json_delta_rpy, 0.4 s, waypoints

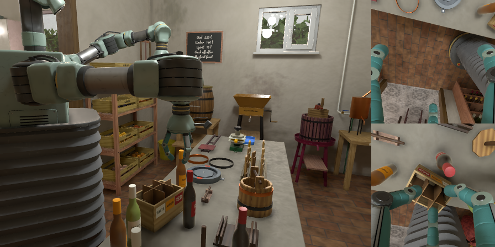R 443 -195 242, 0 0 -100, -85 -52 0, 41, tips 0 -28 146, 25 14 146, -25 14 146. L 540 285 474, 0 0 -100, 0 -100 0, 142, tips 0 82 147, 71 -41 147, -71 -41 147. Base. Camera 124 -932 536, 40 89 -22, 91 -41 2

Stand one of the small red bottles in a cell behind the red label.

{"right": {"position": {"x": 16.7, "y": -42.5, "z": -4.6}, "rotation": {"roll": 0.0, "pitch": 0.1, "yaw": 0.6}, "grip": 0.28, "thumb": {"thumb_x": 0.0, "thumb_y": -0.6, "thumb_z": 0.1}, "index": {"index_x": 0.4, "index_y": 0.4, "index_z": -0.3}, "middle": {"middle_x": 0.0, "middle_y": 0.0, "middle_z": -0.1}}, "left": {"position": {"x": -0.1, "y": -0.7, "z": 0.1}, "rotation": {"roll": 0.1, "pitch": -0.1, "yaw": 0.0}}, "base": {"forward": -0.1, "left": 0.0, "turn_left": 0.0}}
